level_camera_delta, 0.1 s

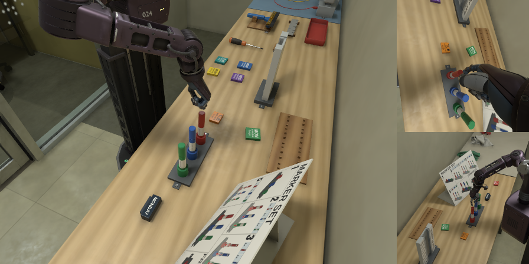R -18 493 572, -44 89 -13, 86 46 23, 0, tips 28 67 79, 24 95 100, 5 34 56, -8 31 55, -19 31 51. Base. Camera 695, 1 73 69, 100 -2 0

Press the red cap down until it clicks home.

R500500500500500500500t500498500i500497501m500500499r500501495l501501495 B500500500
